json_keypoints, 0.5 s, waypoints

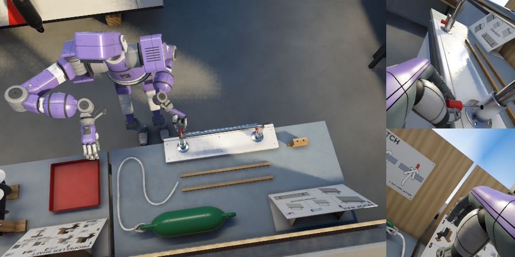R 500 -136 360, 57 0 -82, 82 0 57, 48, tips 15 15 124, 21 78 125, 4 78 125, -13 79 121. L 327 261 61, 87 -5 -49, 2 -99 14, 5, tips 16 -32 124, 16 -60 125, 7 -45 63, -10 -43 56. Base. Camera 971 295 1689, -37 2 -93, 14 99 -3
{"right": {"points": [431.0, -136.1, 458.7, 471.8, -136.1, 340.9, 527.3, -136.0, 379.5], "thumb": [15.5, 15.5, 124.1], "index": [21.1, 78.1, 125.2], "middle": [3.6, 78.2, 125.0], "ring": [-12.7, 78.9, 121.5]}, "left": {"points": [223.1, 267.7, 120.8, 327.4, 248.7, 63.2, 326.9, 273.9, 59.7], "thumb": [15.8, -31.8, 124.3], "index": [15.9, -59.6, 125.5], "middle": [6.9, -45.0, 63.0], "ring": [-9.9, -43.0, 55.9]}, "base": [0.0, 0.0, 0.000]}

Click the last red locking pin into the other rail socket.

{"right": {"points": [431.0, -136.0, 458.5, 471.7, -136.0, 340.6, 527.5, -135.8, 379.4], "thumb": [15.4, 15.5, 124.1], "index": [21.1, 78.1, 125.1], "ring": [-12.8, 79.0, 121.5]}, "left": {"points": [235.7, 267.6, 120.7, 339.9, 251.2, 62.7, 339.6, 271.0, 59.9], "thumb": [16.6, -42.8, 121.4], "index": [17.7, -48.5, 122.0], "middle": [6.9, -45.1, 63.0]}, "base": [0.0, 0.3, 0.000]}
